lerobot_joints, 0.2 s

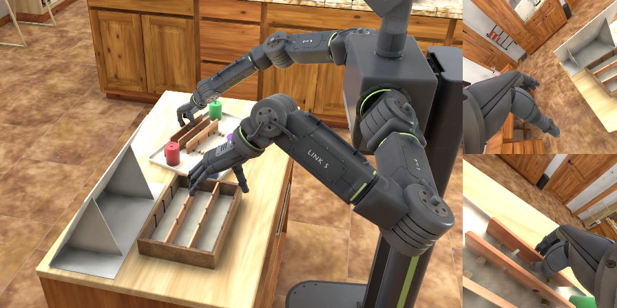R joints 70 41 -112 48 62 -28 64, 638 -429 805, 0 0 -100, 90 -44 0, 13, tips 12 21 105, 18 46 105, 3 47 105, -8 34 55, -18 33 50. L joints 121 93 -93 121 85 -82 27, 422 400 1192, 0 1 -100, -100 0 0, 81, tips 13 10 103, 18 -89 104, 3 -90 105, -11 -90 102, -24 -88 86. Torso joints 781. Base. Camera 341 1166 1809, 6 -82 -57, -100 -9 1
{"right_j1.pos": 70.4, "right_j2.pos": 41.1, "right_j3.pos": -112.2, "right_j4.pos": 47.7, "right_j5.pos": 61.5, "right_j6.pos": -27.7, "right_j7.pos": 64.3, "right_grip.pos": 16, "right_thumb_x.pos": 11.9, "right_thumb_y.pos": 20.9, "right_thumb_z.pos": 104.6, "right_index_x.pos": 17.7, "right_index_y.pos": 45.7, "right_index_z.pos": 105.5, "right_middle_x.pos": 3.3, "right_middle_y.pos": 47.0, "right_middle_z.pos": 105.2, "right_ring_x.pos": -8.2, "right_ring_y.pos": 33.6, "right_ring_z.pos": 55.3, "right_little_x.pos": -18.1, "right_little_y.pos": 33.1, "right_little_z.pos": 49.9, "left_j1.pos": 120.7, "left_j2.pos": 93.4, "left_j3.pos": -93.4, "left_j4.pos": 120.5, "left_j5.pos": 85.2, "left_j6.pos": -81.6, "left_j7.pos": 27.2, "left_grip.pos": 100, "left_thumb_x.pos": 12.7, "left_thumb_y.pos": 10.4, "left_thumb_z.pos": 103.3, "left_index_x.pos": 17.7, "left_index_y.pos": -89.1, "left_index_z.pos": 104.2, "left_middle_x.pos": 3.3, "left_middle_y.pos": -89.6, "left_middle_z.pos": 105.2, "left_ring_x.pos": -10.5, "left_ring_y.pos": -90.1, "left_ring_z.pos": 102.1, "left_little_x.pos": -23.7, "left_little_y.pos": -87.9, "left_little_z.pos": 85.7, "t1.pos": 780.7, "forward.pos": 0.0, "left.pos": 0.0, "turn_left.pos": 0.0}

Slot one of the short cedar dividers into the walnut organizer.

{"right_j1.pos": 70.4, "right_j2.pos": 41.2, "right_j3.pos": -112.2, "right_j4.pos": 47.7, "right_j5.pos": 61.5, "right_j6.pos": -27.7, "right_j7.pos": 64.4, "right_grip.pos": 12, "right_thumb_x.pos": 12.5, "right_thumb_y.pos": 26.8, "right_thumb_z.pos": 104.6, "right_index_x.pos": 17.2, "right_index_y.pos": 45.3, "right_index_z.pos": 105.5, "right_middle_x.pos": 3.0, "right_middle_y.pos": 46.9, "right_middle_z.pos": 105.0, "right_ring_x.pos": -8.2, "right_ring_y.pos": 33.6, "right_ring_z.pos": 55.4, "right_little_x.pos": -17.8, "right_little_y.pos": 33.1, "right_little_z.pos": 49.3, "left_j1.pos": 120.7, "left_j2.pos": 93.4, "left_j3.pos": -93.4, "left_j4.pos": 120.5, "left_j5.pos": 85.2, "left_j6.pos": -81.6, "left_j7.pos": 27.2, "left_grip.pos": 100, "left_thumb_x.pos": 12.7, "left_thumb_y.pos": 10.4, "left_thumb_z.pos": 103.3, "left_index_x.pos": 17.7, "left_index_y.pos": -89.1, "left_index_z.pos": 104.2, "left_middle_x.pos": 3.3, "left_middle_y.pos": -89.6, "left_middle_z.pos": 105.2, "left_ring_x.pos": -10.5, "left_ring_y.pos": -90.1, "left_ring_z.pos": 102.1, "left_little_x.pos": -23.7, "left_little_y.pos": -87.9, "left_little_z.pos": 85.7, "t1.pos": 780.7, "forward.pos": 0.0, "left.pos": 0.0, "turn_left.pos": 0.0}
